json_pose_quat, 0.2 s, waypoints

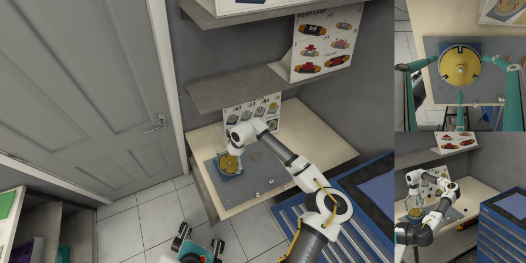R 593 -9 100, 0 -1 -100, 25 -97 1, 129, tips 0 -71 199, 61 35 200, -61 35 199. Base. Camera 185 23 919, 53 23 -82, 39 -92 0
{"arm": {"position": [0.593, -0.009, 0.100], "rotation": [0.004, 0.992, 0.124, 0.002], "gripper": 0.129, "thumb": [0.000, -0.071, 0.199], "index": [0.061, 0.035, 0.200], "middle": [-0.061, 0.035, 0.199]}, "base": [0.000, 0.000, 0.000]}

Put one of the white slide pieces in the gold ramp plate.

{"arm": {"position": [0.593, -0.010, 0.102], "rotation": [0.004, 0.992, 0.124, 0.001], "middle": [-0.061, 0.036, 0.199]}}
